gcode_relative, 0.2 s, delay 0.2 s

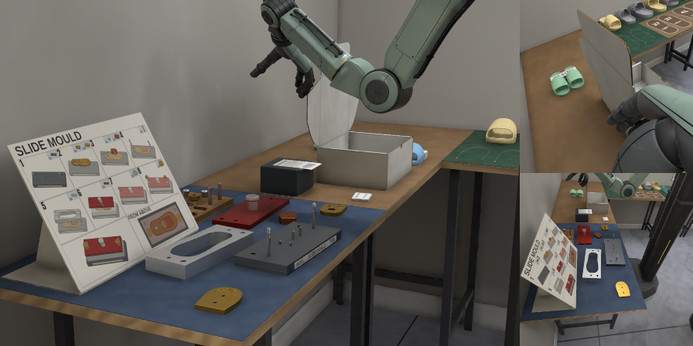R 662 -158 300, 66 -19 -73, -55 -79 -29, 115, tips 19 -13 148, 27 125 149, 5 126 150, -16 126 145. Base. Camera -421 1606 545, 53 -81 -24, -84 -54 0

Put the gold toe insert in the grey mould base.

G91 G1 X-17.1 Y37.9 Z-17.4 A-0.1 B1.0 C7.5 S115.2
